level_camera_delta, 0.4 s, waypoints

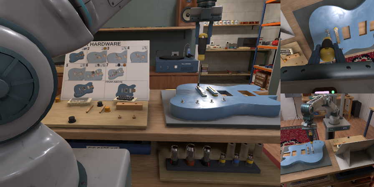R 247 15 694, -1 100 0, 97 0 -26, 31. Camera 1134, -1 31 95, 100 2 0

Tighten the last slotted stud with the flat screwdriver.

R503502498500590500491
